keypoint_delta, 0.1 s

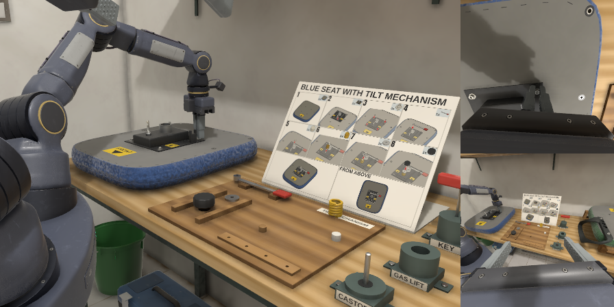R -61 -24 376, 43 41 80, 89 -5 -45, 110. L -97 303 1279, 0 100 0, 58 0 -81, 8. Base. Camera 391, 0 28 96, 100 0 0

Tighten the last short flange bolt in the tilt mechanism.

R500500500500500500500500500 L501500499495500482500500517 B500500500
